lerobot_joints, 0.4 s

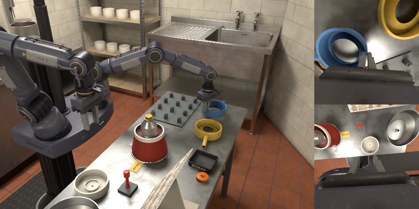R joints 2 6 14 101 -21 78 16, 402 -228 316, 0 0 -100, 1 -100 0, 40. L joints 15 62 -28 43 9 67 -60, 614 471 59, 0 -1 -100, -49 -87 1, 6. Torso joints 495. Base. Camera 977 -809 839, -41 77 -50, 88 47 -1
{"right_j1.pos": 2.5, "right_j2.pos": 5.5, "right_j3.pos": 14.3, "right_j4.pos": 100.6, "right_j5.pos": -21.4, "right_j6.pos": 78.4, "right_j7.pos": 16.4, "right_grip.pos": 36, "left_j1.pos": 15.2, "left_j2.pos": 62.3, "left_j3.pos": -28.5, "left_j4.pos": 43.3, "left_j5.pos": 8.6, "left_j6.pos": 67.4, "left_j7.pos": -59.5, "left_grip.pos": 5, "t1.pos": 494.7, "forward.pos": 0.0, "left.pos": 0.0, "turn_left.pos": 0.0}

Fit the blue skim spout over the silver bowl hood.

{"right_j1.pos": 2.4, "right_j2.pos": 5.5, "right_j3.pos": 14.3, "right_j4.pos": 100.4, "right_j5.pos": -21.3, "right_j6.pos": 78.6, "right_j7.pos": 16.4, "right_grip.pos": 36, "left_j1.pos": 0.8, "left_j2.pos": 49.8, "left_j3.pos": -33.0, "left_j4.pos": 62.1, "left_j5.pos": 7.0, "left_j6.pos": 64.9, "left_j7.pos": -53.0, "left_grip.pos": 0, "t1.pos": 493.7, "forward.pos": -0.2, "left.pos": 0.2, "turn_left.pos": 0.0}
